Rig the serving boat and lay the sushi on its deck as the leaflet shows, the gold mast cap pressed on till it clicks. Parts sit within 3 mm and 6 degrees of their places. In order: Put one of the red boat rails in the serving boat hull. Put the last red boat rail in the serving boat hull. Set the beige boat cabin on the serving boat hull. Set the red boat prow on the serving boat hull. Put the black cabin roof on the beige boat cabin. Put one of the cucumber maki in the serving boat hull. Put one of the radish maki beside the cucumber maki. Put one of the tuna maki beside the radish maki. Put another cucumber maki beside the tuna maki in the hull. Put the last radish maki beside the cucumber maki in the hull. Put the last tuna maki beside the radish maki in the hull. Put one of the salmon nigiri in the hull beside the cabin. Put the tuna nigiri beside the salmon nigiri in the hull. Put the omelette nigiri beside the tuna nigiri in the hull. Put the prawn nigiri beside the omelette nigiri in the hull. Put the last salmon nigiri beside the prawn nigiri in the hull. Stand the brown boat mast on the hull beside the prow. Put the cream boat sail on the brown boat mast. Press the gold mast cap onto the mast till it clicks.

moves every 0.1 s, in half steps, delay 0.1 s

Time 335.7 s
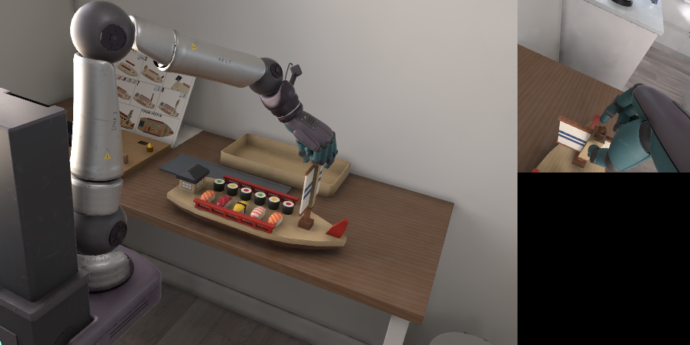C526 R550615512515595527590498457021t515522624i515571626m506544574r490541565l479539559e445544458

R479430517
R450450542
R421480567
R400512586
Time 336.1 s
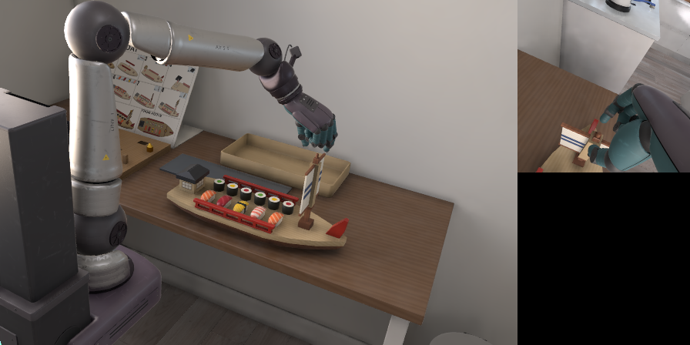C526 R546606515515595527590498457021t515522624i515571626m506544574r490541565l479539559e444544456

R392532591
R390542593
R388546595500498500500
R388546595498488502500
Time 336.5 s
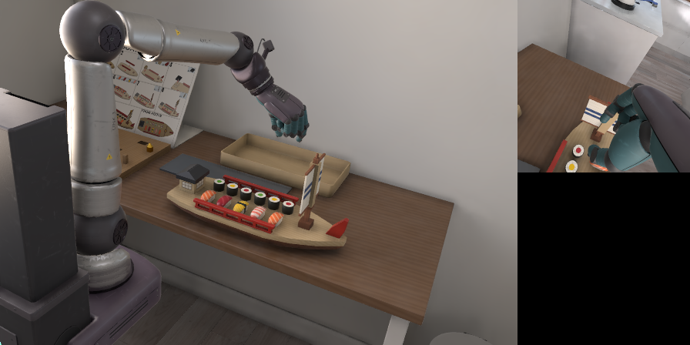C526 R529610530515595527590498456021t515522624i515571626m506544574r490541565l479539559e443544457

R390546595496478504500
R392546593494466504500
R394548593492458504500
R392546593490452504500
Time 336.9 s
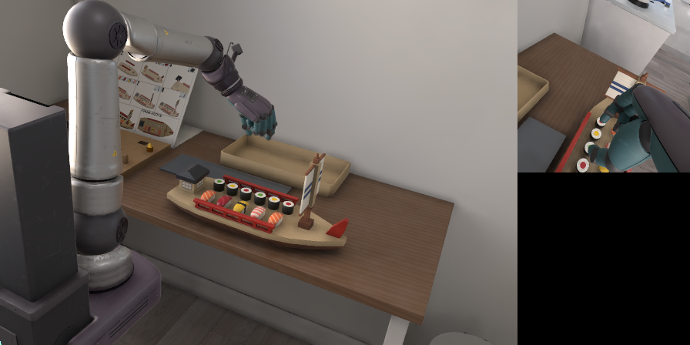C526 R512618544511596526594498467021t515522624i515571626m506544574r490541565l479539559e443544461

R392546593490450504500
R392546593488450503500
R392546595488450503500
R394546595488450501500
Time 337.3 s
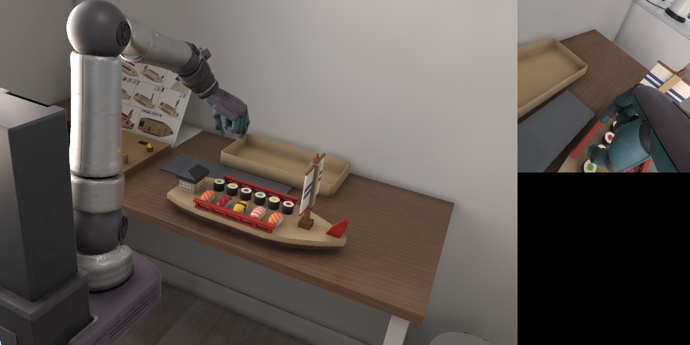C526 R495625559503598522600498493021t515522624i515571626m506544574r490541565l479539559e443545468

R392546595488450501500
R392544593490450500500
R392546595490450500500
R392546593490450498500
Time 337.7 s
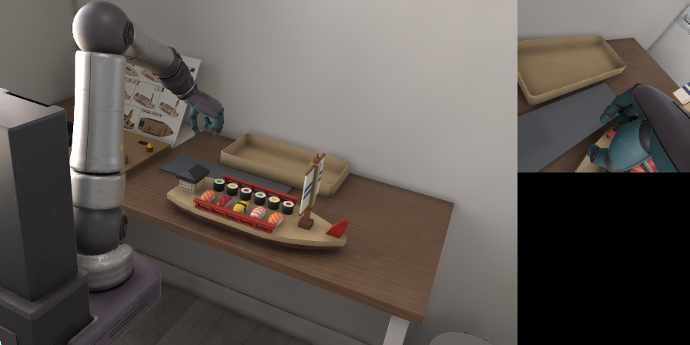C526 R478632574498599515598499519021t515522624i515571626m506544574r490541565l479539559e442548478

R392546595490450498500
R390546593490450498500
R392546593490450496500
R390546593490448496500
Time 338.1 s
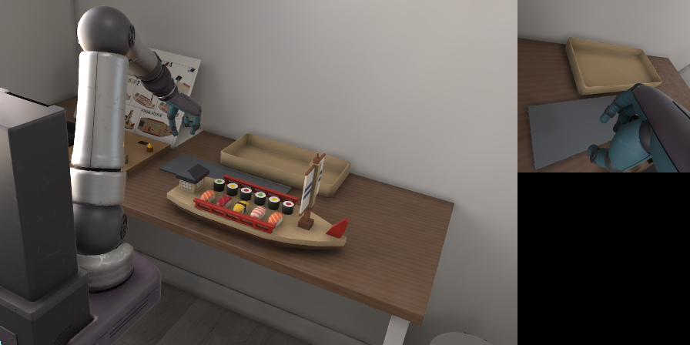C526 R461640588496600508590499544021t515522624i515571626m506544574r490541565l479539559e439553489

R392548593490450494500
R396554589492450494500
R406560582492454494500
R429562561494464496500e491550564
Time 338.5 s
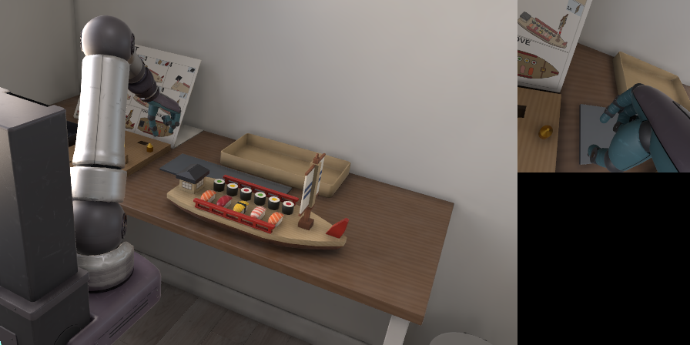C526 R445648603498600502574500567021t515522624i515571626m506544574r490541565l479539559e437561502

R450556540496476498500e494540548
R475538519e499524528
R490520508502494500500
hold
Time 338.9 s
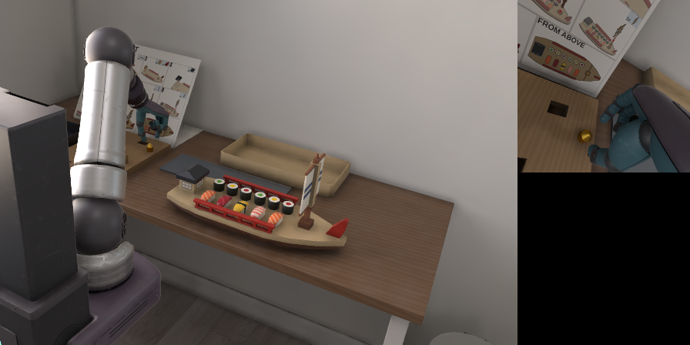C526 R437656609500600499565501576021t515522624i515571626m506544574r490541565l479539559e436566508

hold
R500498498
hold
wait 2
R502496498
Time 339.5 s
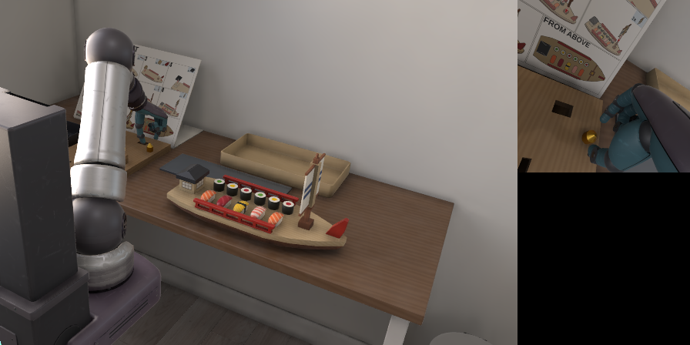C526 R437656610500600500564500576021t515522624i515571626m506544574r490541565l479539559e436566508

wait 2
R502512496t500503500i500496499
R502528496t500508499i500492498m500500498r500500499l500500499
R502540496t500503500i500497500m499500500r500499500l500499500
R500540498t500499500i500502500m500500501
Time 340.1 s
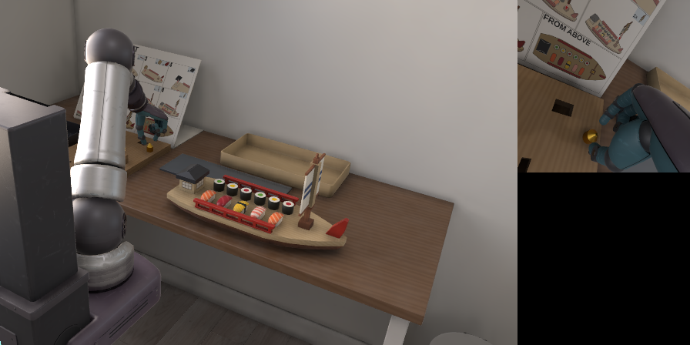C526 R437659609500600500564500576013t515527624i515566624m506544573r490541565l479539559e435566509

R500528498i500504501m500500501r500500501l500500501
R500514498500500500500
hold
hold
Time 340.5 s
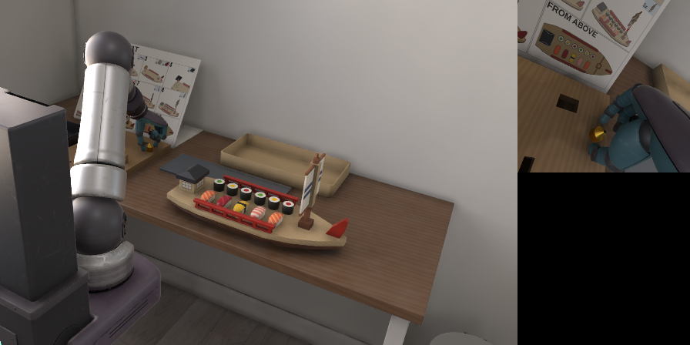C526 R437663609500600500564500576018t515524624i516570625m506544574r490540566l479539560e435568510

hold
Rt500505500i499495500
hold
Ri500495500
Rt500504500i501494500
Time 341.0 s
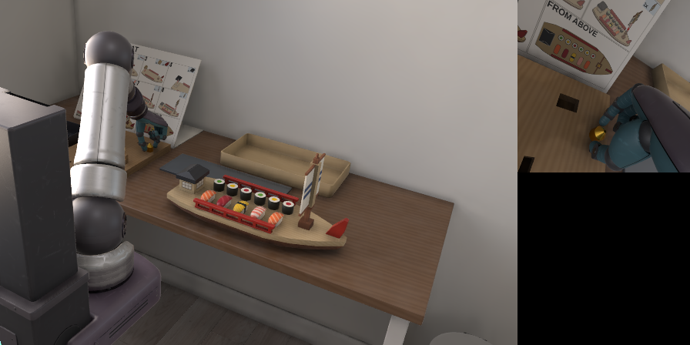C526 R437663609500600500564500576011t515528624i515566626m506543574r490540566l479539560e435568510

Rt500503500i501494500
Rt500503500i500494500
Rt500500499i500498499
Rt501507498i501493497m500500499r500500499l500500499
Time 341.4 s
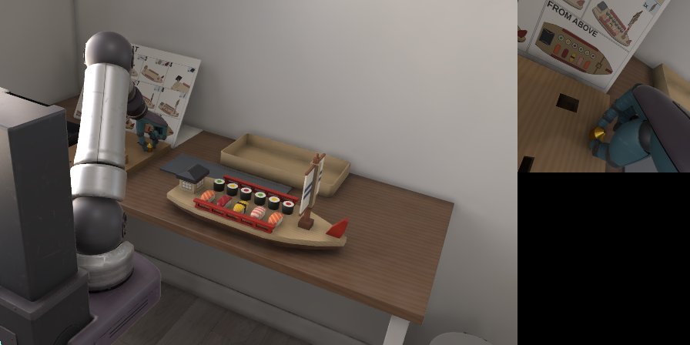C526 R437663609500600500564500576008t515529624i515561626m506544574r490540566l479539560e435568510

Rt501513496i502487495m500500497r500500497l501500497
Rt501517495i502485495
R500496496m500500497r500500497
R502480496m500500497r500500497l501500497
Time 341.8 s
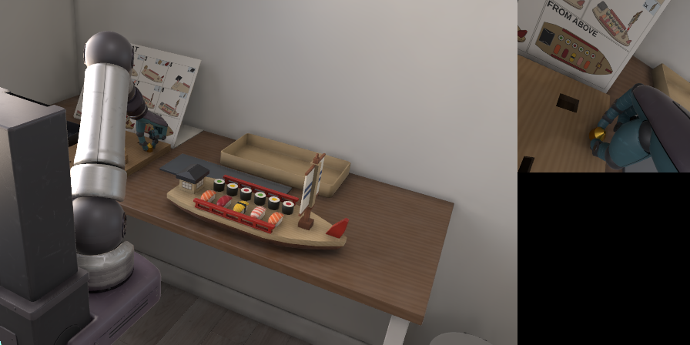C526 R437663609500600500564500576006t515531624i516560625m506544571r490540563l479539557e435568510

R504460494t502516495i503485495m500500497
R519432483500496500500m500500497r500500497
R535412470500492500500m500500497r499500497l500500498
R558406449500488500500
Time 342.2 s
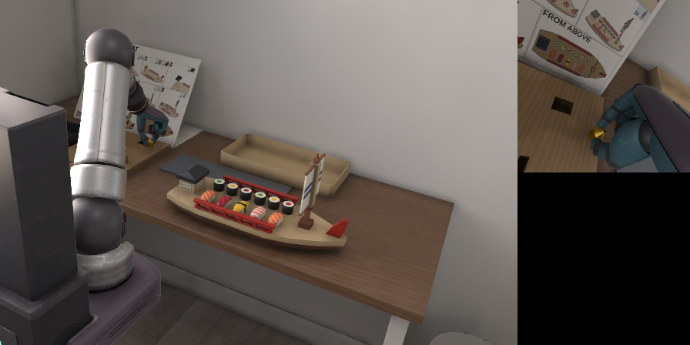C526 R439656608500600500563500577006t515531624i517560625m506544568r491540560l479539554e437564506

R575408431500488500500m500500497r500501497l500500498
R590420418500486500500
R598430412500486500500m500500497r500501498l500501499
R604442409500486500500
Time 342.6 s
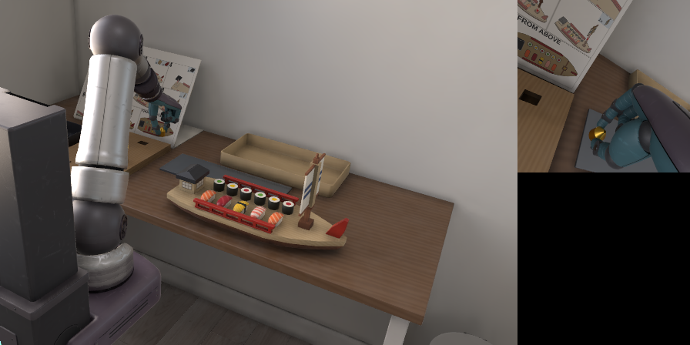C526 R451643597500600500558500582006t515531624i517560625m506544564r490541557l479540552e444554492

R606448405500486500500
R606450405500486500500m500501499r499501499l500501499
R608452403500486500500
R608452405500486500500
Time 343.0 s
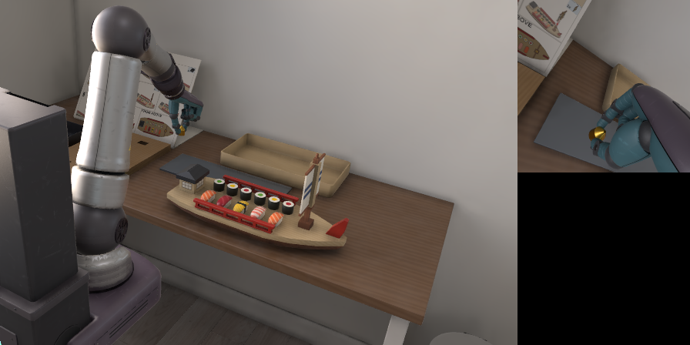C526 R468635583500600500551500586006t515531624i517560625m506545563r490542556l478541551e449548476

R608454405500486500500
R608452405500486500500
R608452405500486500500
R608452405500486500500t503516495r500501500l500501500
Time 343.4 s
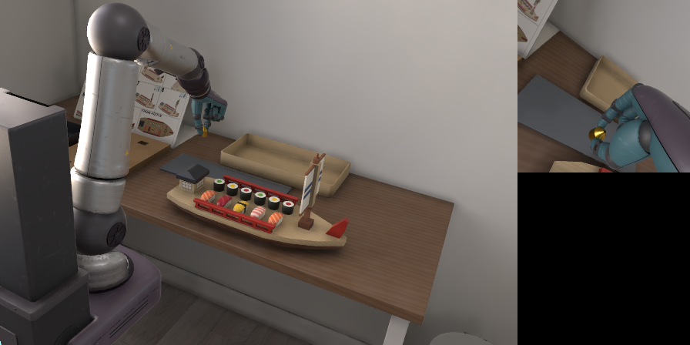C526 R485628569500600500545500589006t515531624i517560625m506545563r490542556l478541551e450545463

R606454405500486500500
R606454403500486500500
R606454403500486500500
R608452405500484498500
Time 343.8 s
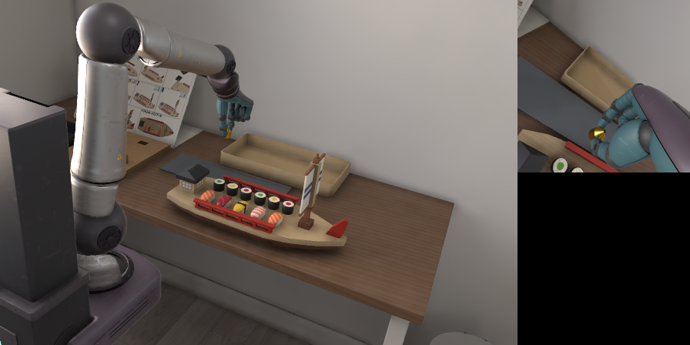C526 R501621554500600500539500592006t516531624i517560625m506545563r490543556l478542551e448544456

R608452405500484498500
R608452405500484498500
R606452405500486500500
R606454405500486500500
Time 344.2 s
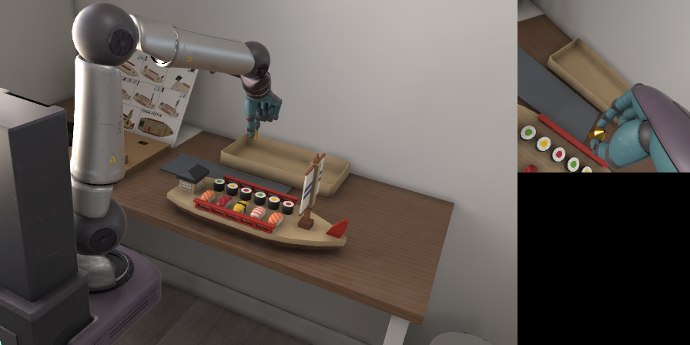C526 R518614540500600500531500595006t516531624i517560625m506545563r490543556l478542551e449544454

R608454405500486500500
R608456405500486500500
R608456405500486500500
R604464405500486500500
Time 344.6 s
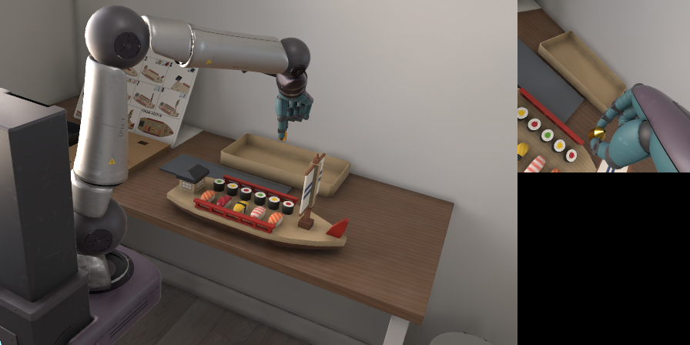C526 R535607526500600500524500597006t516531624i517560625m506545563r490543556l478542551e455545455

R598476410500486500500e568516497
R577496427
R554514448
R529518471t503516495
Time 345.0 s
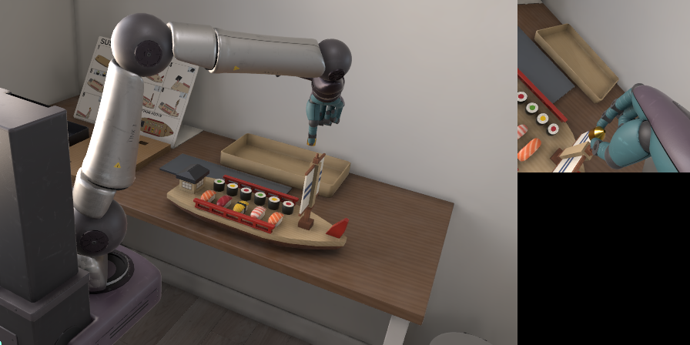C526 R548605514500600500518500598006t516531624i517560625m506545563r490543556l478542551e464547455

R513512487
hold
hold
hold
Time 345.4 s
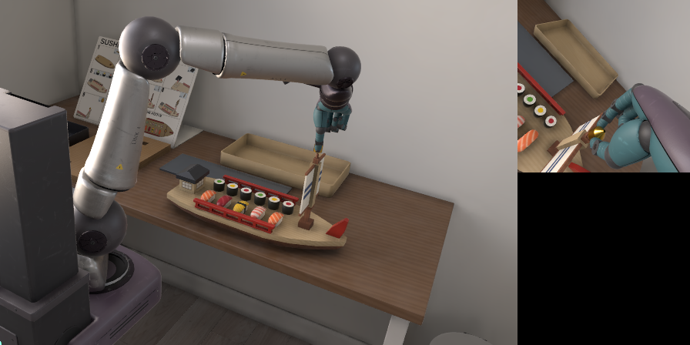C526 R550607513500600500518500598006t516531624i517560625m506545563r490543556l478542551e466547455

hold
hold
R498500500
R496500500500498500500
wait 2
R498500498
hold
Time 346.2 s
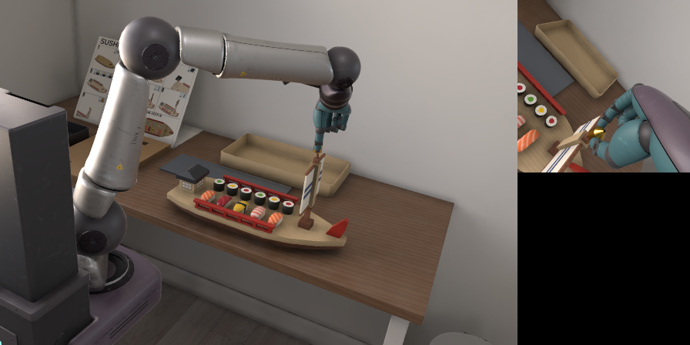C526 R550607513500600500517500598006t516531624i517560625m506545563r490543556l478542551e466547455

hold
R500500500
hold
R502502500
R500506500
R500508500
R498510500
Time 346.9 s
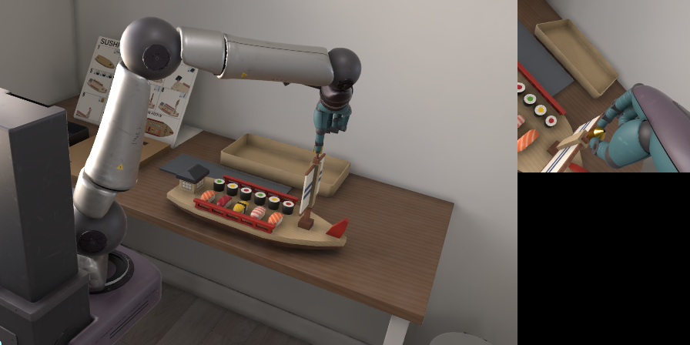C526 R550608513500600500517500598006t516531624i517560625m506545563r490543556l478542551e466547455

R498512500
R498512498
R498510498
hold
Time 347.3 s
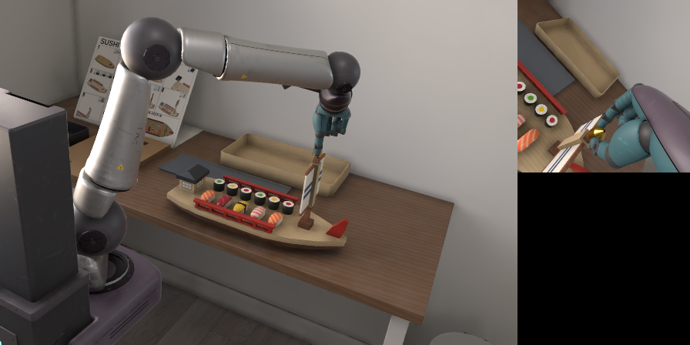C526 R550610513500600500517500598006t516531624i517560625m506545563r490543556l478542551e467547455

hold
hold
hold
R500502498t503525490i503476489m500500501
R500504498t505534485i506468483
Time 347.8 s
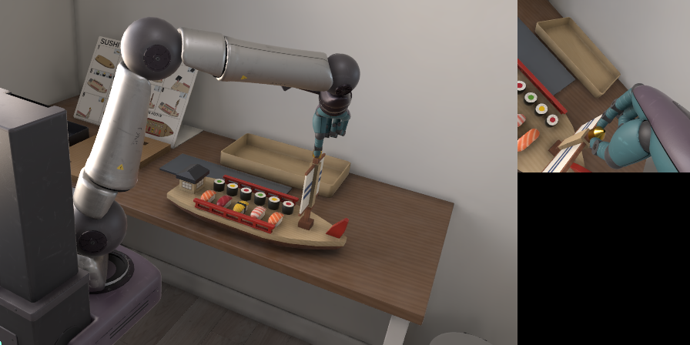C526 R550610513500600500517500598006t516532624i517560625m506545563r490543556l478542551e467547455

R498506498t504534484i505467482
R498506500t505535484i505466482
R498508500m500500499
hold
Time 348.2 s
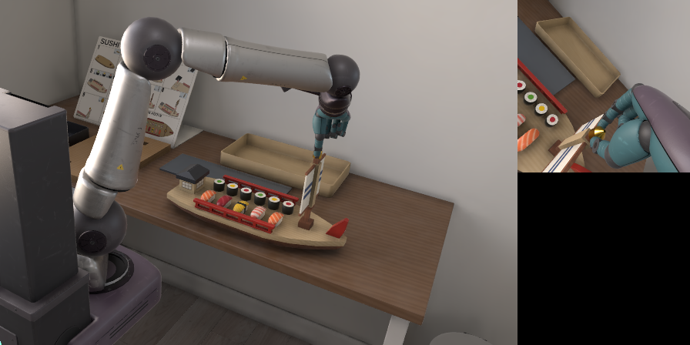C526 R550610513500600500517500598005t517532624i516560625m507545563r490543556l478542551e467547455

R498512498
R498514498
R498516498
R500516498
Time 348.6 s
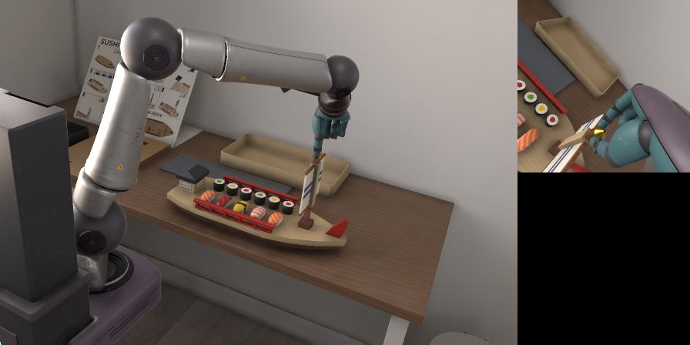C526 R550611513500600501517499598005t517532624i516560625m507545563r490543556l478542551e467547455

hold
R500514498t503534484i507466482
R500510498
R500508498
hold
R498508498
hold
hold
R500500500500500500500
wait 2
Rt502534483
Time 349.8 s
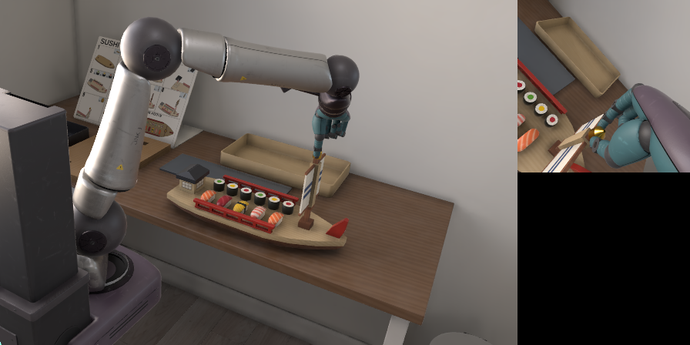C526 R550611513500600501518499598005t517532624i516560625m507545563r490543556l478542551e467548455

hold
R498498498
hold
hold
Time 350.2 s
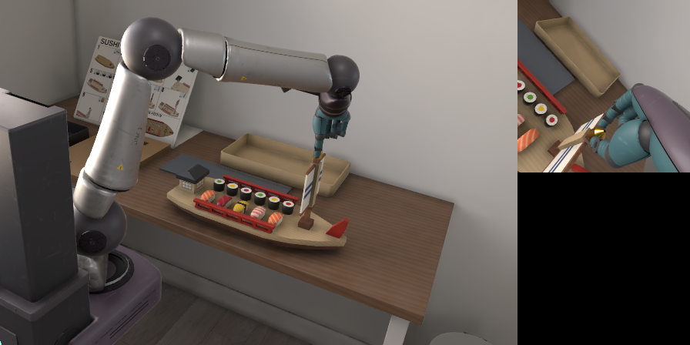C526 R550611513500600501517499598005t516533624i516560625m507545563r490543556l478542551e467548455

hold
Rt501527489i505471486
Rt500511497i502488496
Rt500499500i499501500
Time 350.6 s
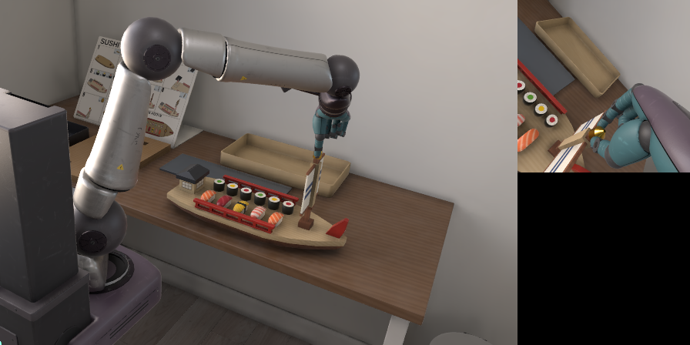C526 R550611513500600501518499598006t516532624i517560625m507545563r490543556l478542551e467547455

R500500500t500497500i498503500
Rt500496500i499505500
Rt500492500i500509500m500500502r500499504l500500502
Rt499493500m500499507l501498505
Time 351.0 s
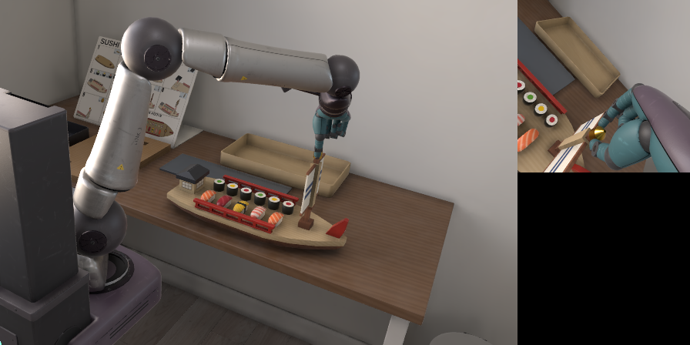C526 R550611513500600500517500598013t516527624i515566625m507545563r490542557l478542552e467548455

Rt499496500i500504500m500499505r501497504l501497504
R498498498m500500506r500499505l501498505
Rm500500506r500499505l500500503
Rl500500503
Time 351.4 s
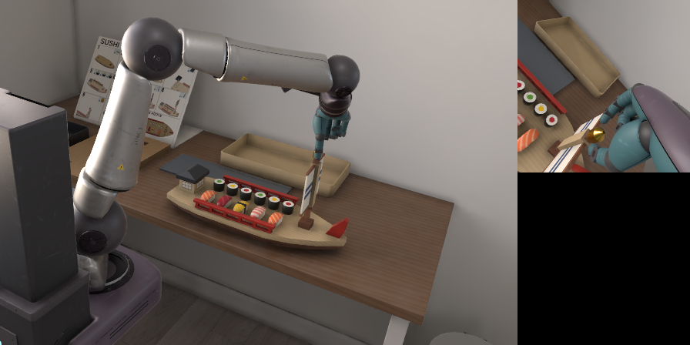C526 R550611513500600500517500598019t515523624i515570626m507544571r490540563l478539557e467548455

Rm500499503
Rm500500502r500500501
Rr500500501l501500501
hold
Rt500495500i500505500
R498490498t500489500i500511500
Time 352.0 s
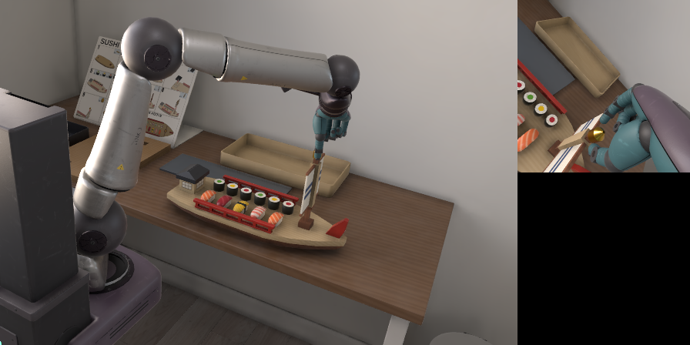C526 R550611513500600500517500598020t515523624i515571626m507544575r490540566l479539560e467548455

R496476496i500511500
R492448494
R484422489
R463408476
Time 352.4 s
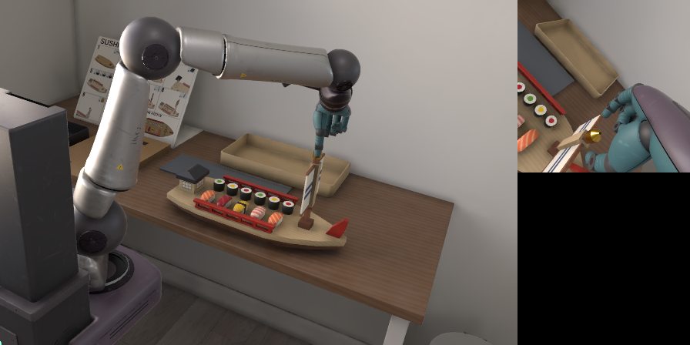C526 R549605512500600500517500598035t515513624i515582626m507544575r490540566l479539560e465547455

R440406459
R420418446
R410434442
R420452448
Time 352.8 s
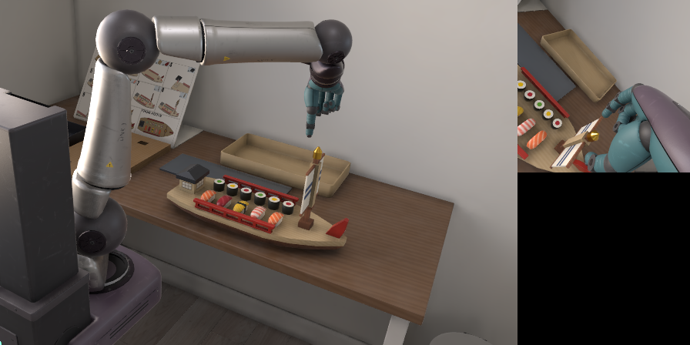C526 R539592506501600501518499598036t515512624i515582626m507544575r490540566l479539560e454544452

R436468459
R459480472
hold
hold
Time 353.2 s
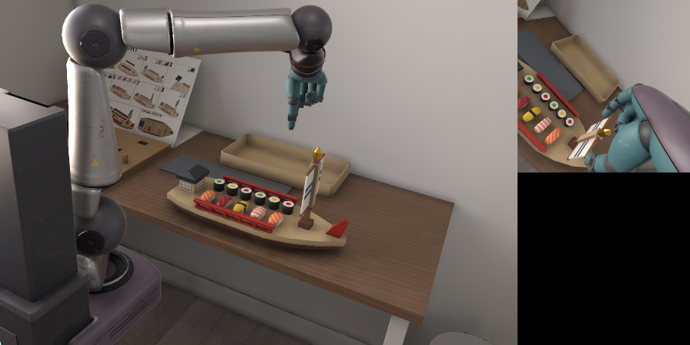C526 R531587501501600501518499598036t515512624i515582626m507544575r490540566l479539560e445544450

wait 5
R502500500
hold
hold
hold
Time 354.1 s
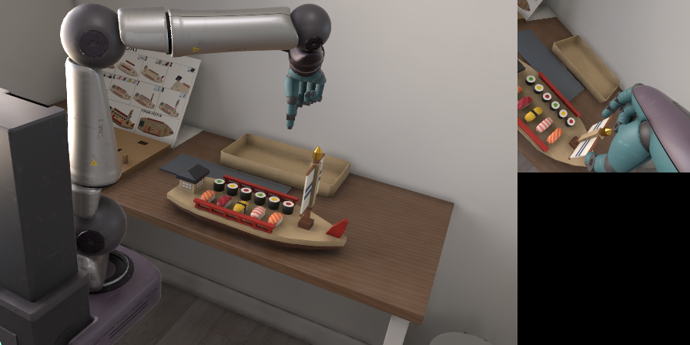C526 R531587501500600500517500598036t515512624i515582626m507544575r490540566l479539560e445544450

hold
hold
hold
hold
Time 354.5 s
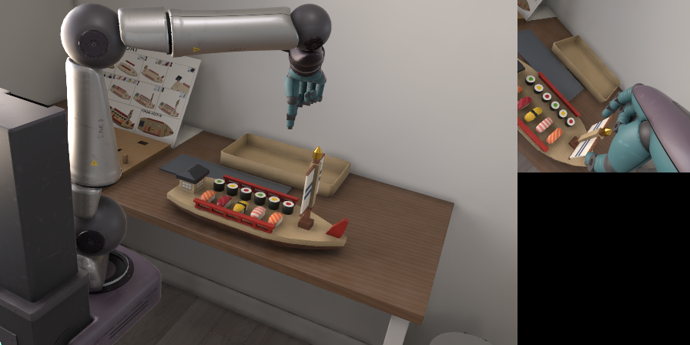C526 R531587501500600500517499598036t515512624i515582626m507544575r490540566l479539560e445544450

hold
hold
hold
hold
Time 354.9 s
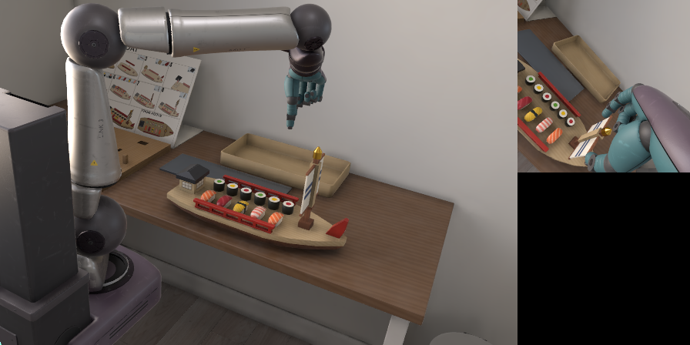C526 R531587501500600500517499598036t515512624i515582626m507544575r490540566l479539560e445544450

done
